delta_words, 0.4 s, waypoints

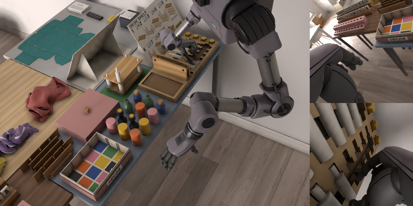R 101 1312 1504, 47 77 -43, 57 11 82, 21, tips 15 22 124, 23 71 125, 5 44 74, -11 40 66, -27 38 59. L -7 1055 671, 8 100 -5, 97 -7 23, 96, tips 15 12 123, 26 -105 124, 5 -106 125, -16 -106 122, -40 -102 103. Base. Camera 1377, -7 75 66, 100 9 0

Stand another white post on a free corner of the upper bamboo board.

R down 2 near 1 tipaway 0 close 1t500501500i500499500m500500500r500500499l500500500 L right 0 tipaway 0t500500500 B500500500
